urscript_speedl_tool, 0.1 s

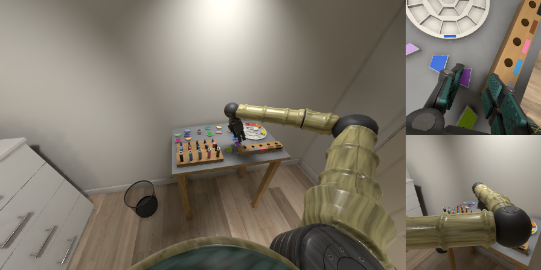R 241 577 700, 36 93 12, 33 -1 -94, 44. Camera 668, 0 62 78, 100 1 0

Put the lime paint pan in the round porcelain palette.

speedl(in_tool([-0.193, 0.073, -0.020, -0.26, 0.02, 0.70]), a=5)
rq_move(155)
